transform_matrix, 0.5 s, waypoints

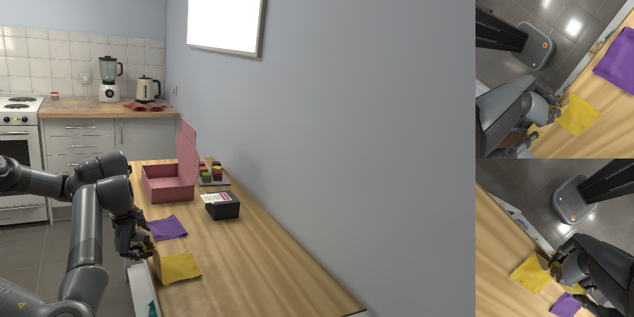R 501 -32 918, 76 27 -60, -62 1 -78, 0, tips 14 43 121, 24 55 124, 6 59 124, -13 53 121. L 503 69 921, 74 -32 -59, 62 -3 78, 0, tips 18 -43 122, 24 -56 124, 6 -50 126, -13 -49 121. Base. Camera 368 -857 1478, 39 86 -32, 92 -39 9
right matrix: 0.199 -0.624 0.756 0.501 -0.964 0.015 0.267 -0.032 -0.177 -0.782 -0.598 0.918; gripper: 0.000; thumb: 0.014 0.043 0.121; index: 0.024 0.055 0.124; middle: 0.006 0.059 0.124; ring: -0.013 0.053 0.121
left matrix: 0.264 0.619 0.739 0.503 0.948 -0.026 -0.317 0.069 -0.178 0.785 -0.594 0.921; gripper: 0.000; thumb: 0.018 -0.043 0.122; index: 0.024 -0.056 0.124; middle: 0.006 -0.050 0.126; ring: -0.013 -0.049 0.121
base: 0.000 0.000 0.000

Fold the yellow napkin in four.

right matrix: 0.166 -0.731 0.661 0.538 -0.964 0.019 0.264 -0.037 -0.206 -0.682 -0.702 0.908; thumb: 0.020 0.068 0.109; index: 0.023 0.039 0.116; middle: 0.006 0.051 0.121; ring: -0.013 0.054 0.121
left matrix: 0.237 0.732 0.638 0.539 0.947 -0.027 -0.321 0.065 -0.218 0.681 -0.699 0.911; thumb: 0.021 -0.069 0.109; index: 0.023 -0.040 0.117; middle: 0.006 -0.039 0.120; ring: -0.013 -0.048 0.121
